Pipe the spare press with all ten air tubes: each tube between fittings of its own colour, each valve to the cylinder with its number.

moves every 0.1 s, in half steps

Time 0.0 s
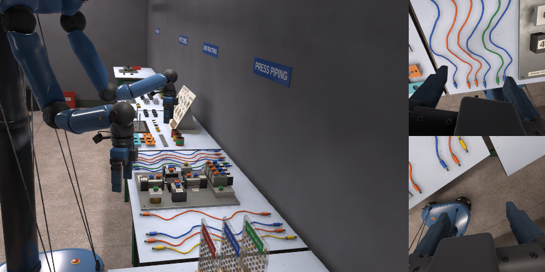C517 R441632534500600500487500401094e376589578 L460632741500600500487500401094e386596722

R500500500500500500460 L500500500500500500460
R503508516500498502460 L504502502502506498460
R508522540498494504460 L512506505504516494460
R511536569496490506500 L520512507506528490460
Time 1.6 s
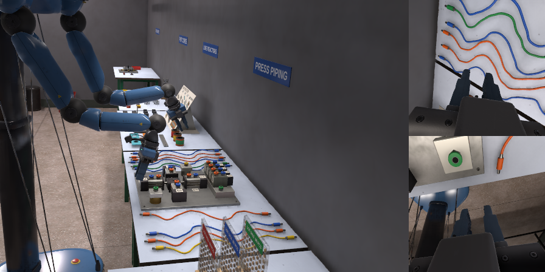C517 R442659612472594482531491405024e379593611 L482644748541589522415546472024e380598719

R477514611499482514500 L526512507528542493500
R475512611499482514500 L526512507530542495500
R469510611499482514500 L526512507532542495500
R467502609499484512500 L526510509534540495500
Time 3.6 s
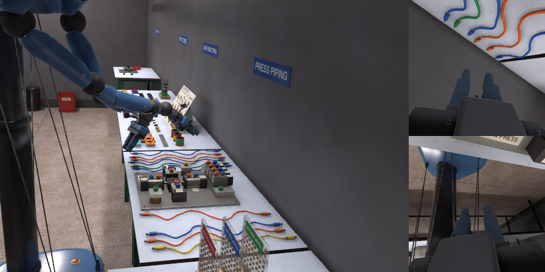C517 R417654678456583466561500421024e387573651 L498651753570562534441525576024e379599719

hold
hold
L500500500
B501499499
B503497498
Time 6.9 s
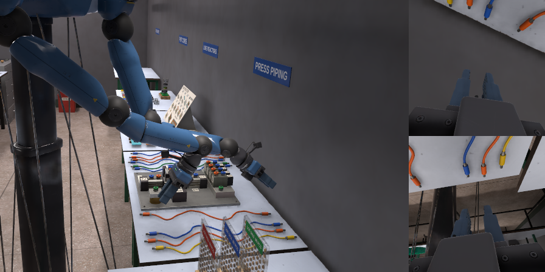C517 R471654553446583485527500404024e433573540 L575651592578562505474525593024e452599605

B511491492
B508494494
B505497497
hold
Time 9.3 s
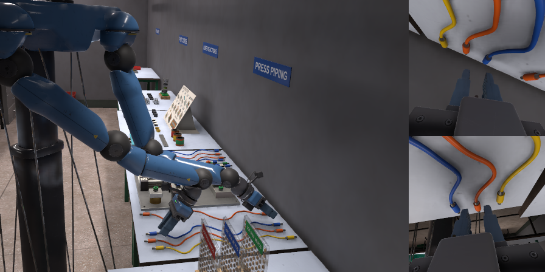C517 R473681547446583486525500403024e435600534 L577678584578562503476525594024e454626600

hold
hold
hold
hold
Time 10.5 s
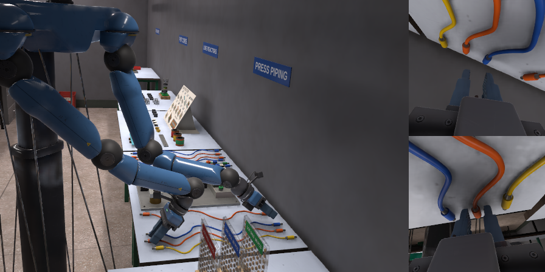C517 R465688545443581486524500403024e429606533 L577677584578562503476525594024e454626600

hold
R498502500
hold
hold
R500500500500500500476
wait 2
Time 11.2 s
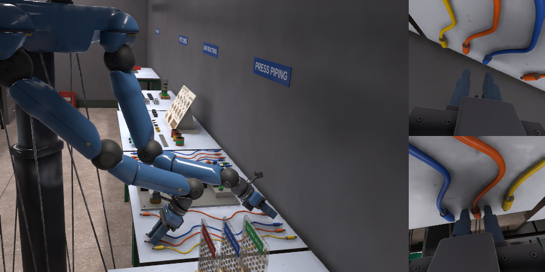C517 R464688545443581486524500403024e429606532 L577677584578562503476525594024e454626600

hold
hold
hold
R502496502
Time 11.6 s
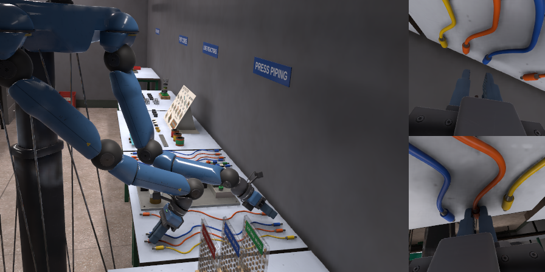C517 R464688545443581486524500403011e429606532 L577677584578562503476525594024e454626600

R518482507502500498500
R536470512508502496500 L500500496504500500500
R542472512520508497500 L505504486512500503500
R536482512532514499500 L507508474520502507500
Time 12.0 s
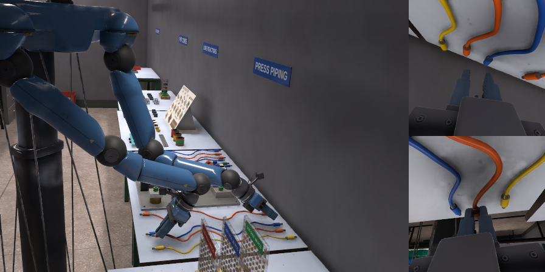C517 R471683548444583497520510403011e433603532 L577678582577563507476519595024e456625599

R520494505540518502500 L507510468524502507500
R502502498540518506500 L507508468524500507500
R478504491532514511500 L503506474520500505500
R465502486519506513500 L501502482514500503500
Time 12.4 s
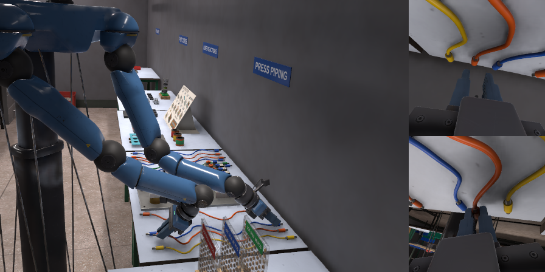C517 R470683547441577525508536407011e434604523 L578680576575564517476502597024e462622593

R472502491510502508500 L498500492508500502500
hold
hold
hold
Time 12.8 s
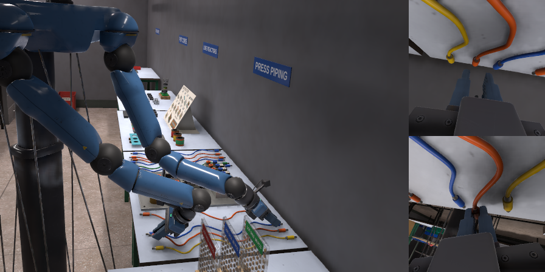C517 R468683546439575527506539408011e432606521 L578680575574564519476500597024e463621592

L512512503
L522522503
L526526503
L526524503
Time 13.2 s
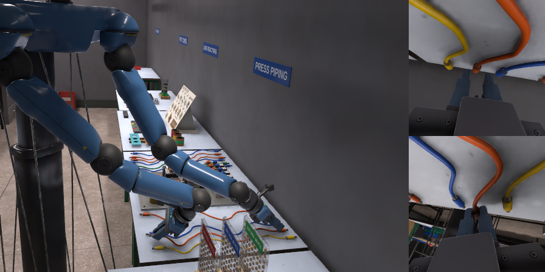C517 R468683546439575527507538408011e432606522 L583685576574564519476500597024e469618590

L520518505
L512514503
L506510502
L504504500
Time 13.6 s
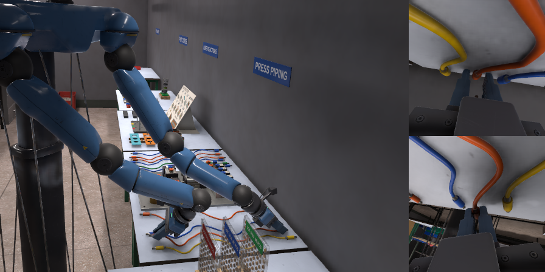C517 R468684546439575527507538408011e432606522 L586688576574564519476500597024e475614589

L504500500
hold
L500500500
hold
L500500500500500500476
hold
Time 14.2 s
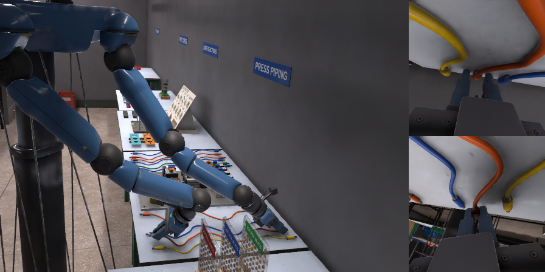C517 R468683546439575527507538408011e432606522 L586688576574564519476500597024e476613589

hold
hold
L498498500498500500500
R506498506504498498500 L494484502492494500500
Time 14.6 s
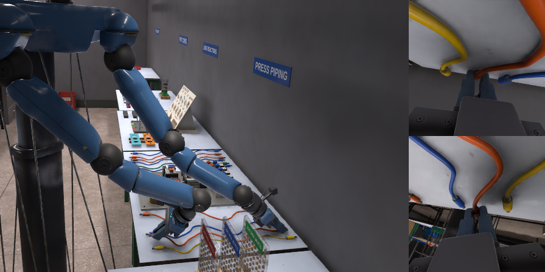C517 R468684546439575527507538408011e432606522 L586688576574565518476501597012e475613589

R511496513512494493500 L490468502482486503500
R525488527527488483500 L492468500462474510500
R536484540537484474500 L496476500445464516500
R542480544541482468500 L498478498439460519500
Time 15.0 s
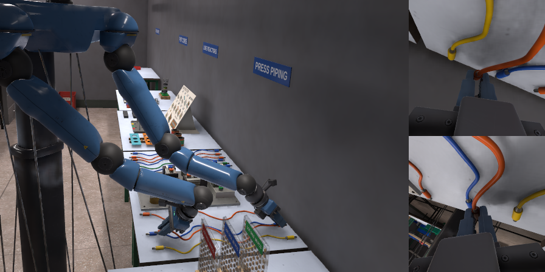C517 R473681551446576536520553417011e432605522 L585682576566574513457523587012e473616592

R542478546544480466500 L496478496439462523500
R540476546542478464500 L490476500443466528500
R538476544540476462500 L486472501447470532500
R534474544538476460500 L482466503450472534500
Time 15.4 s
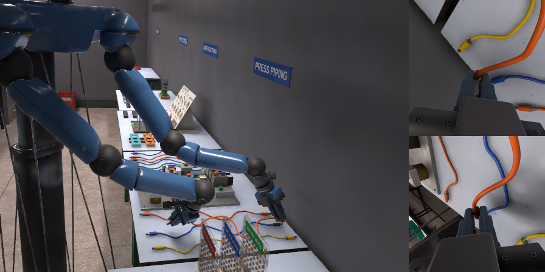C517 R483676561460576552549565442012e431607522 L583677576548588493429543556012e477614596

R536470546538478456500 L478464507454476536500
R538468546536478452500 L474462507456482540500
R538468546534478449500 L472456507456484540500
R540466548532480445500 L468452507460488540500
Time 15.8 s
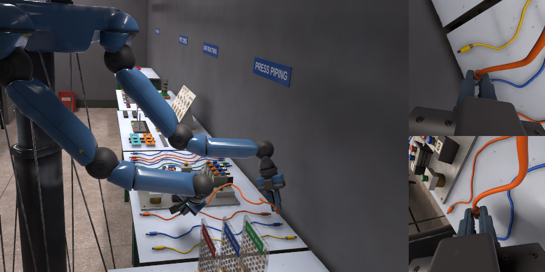C517 R491670571477572566579553471012e428609522 L577668578524592468411534530012e483609602

R542464548530482443500 L464452506462492542500
R538464548527482441500 L460448506462494542500
R536462546525484441500 L458446508464496542500
R529468535518488453500 L464454508472500535500
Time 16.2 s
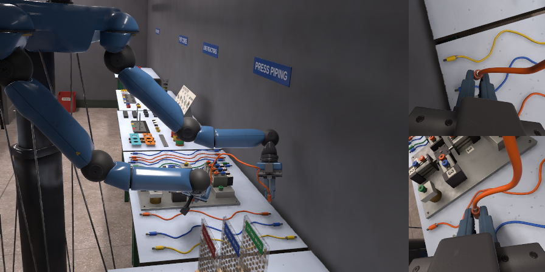C517 R500662582497563578598516491012e424612523 L569656579498583444402510518012e490603609

R521476525511494466500 L472466509481502525500
R511486513507498482500 L484482505489500514500
hold
hold
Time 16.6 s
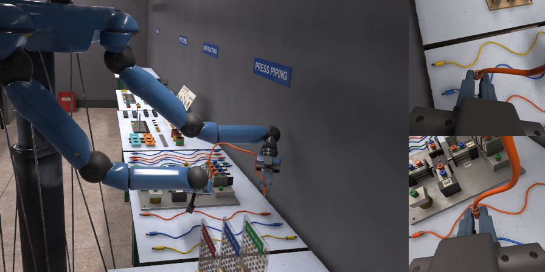C517 R503658585505558581600501494012e422613523 L565651581488576436402500518012e492600612

L500500498
hold
hold
hold
R498500502
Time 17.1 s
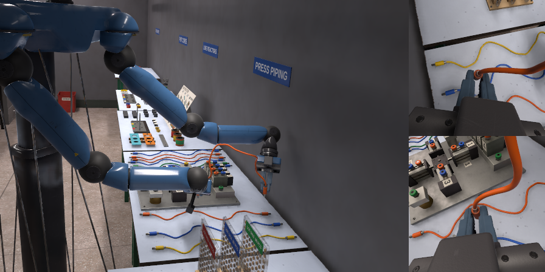C517 R503658585504558581600501494012e422613523 L565652580488576436402500518012e492600612

hold
hold
hold
hold
B498501504
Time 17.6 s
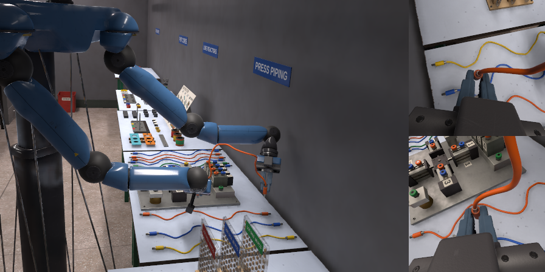C517 R503659585504558581600501494012e422613524 L565652580488576436402500518012e492600612

B492502515
R498498502500498498500 B485503530
B477504544
B471505556
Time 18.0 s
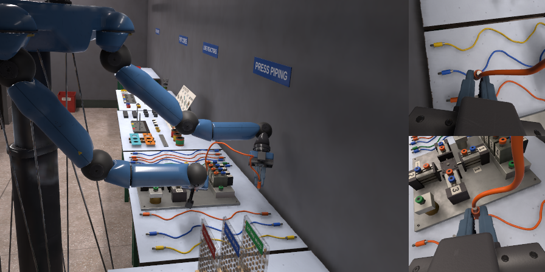C517 R497659599497558582600501503012e422613531 L560652599493577436400500510012e484600625

B467505564
B466505568
B466505568
B468505564
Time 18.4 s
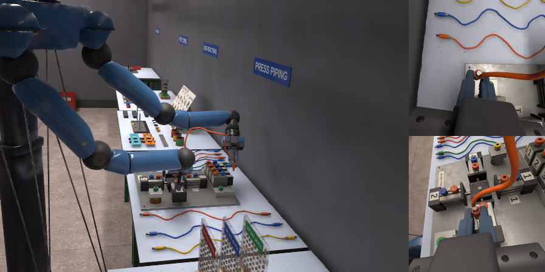C517 R476658633481558579597500524012e417613550 L537652646507576436401500489012e458600655

B472504556
B478504545
B485503531
B493502516
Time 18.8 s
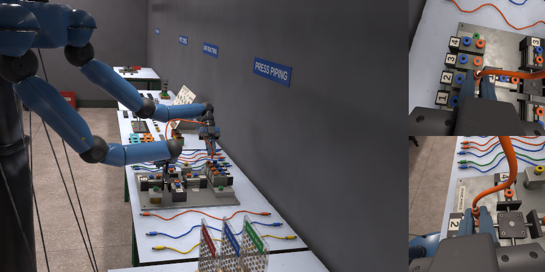C517 R457658653470559575593500537012e411613562 L516651674517576437403501475012e437600672

hold
hold
hold
hold
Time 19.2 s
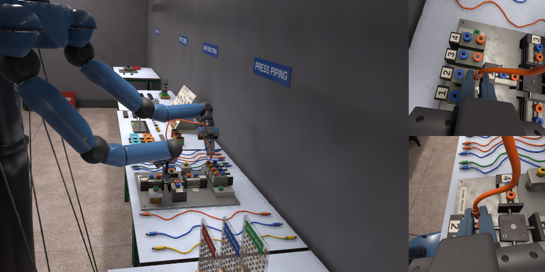C517 R458659652469558575593500538012e411613563 L516652675516576438403500475012e437600672

R496498502
hold
hold
hold
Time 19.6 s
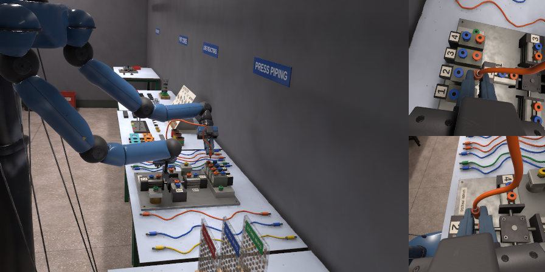C517 R457658653469558575593500538012e411613563 L515651675517576438403500474012e436600673

hold
hold
hold
hold
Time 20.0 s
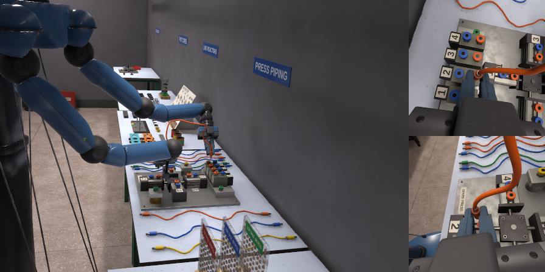C517 R458659653469558575593500538012e411613563 L516652675517576438403500475012e437600672

hold
R502502498 L502500496
R504504494500502500500 L504502492500502500500
R504502492 L506504490
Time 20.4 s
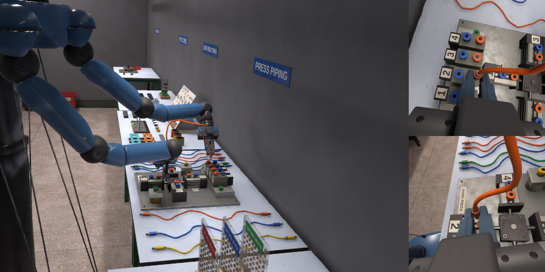C517 R458659652470558575593500537012e411613563 L516652674516576437403500475012e437600672

R504504492 L504506490
R502514496 L500512494
R500522500 L500520500
R500520500 L500522502
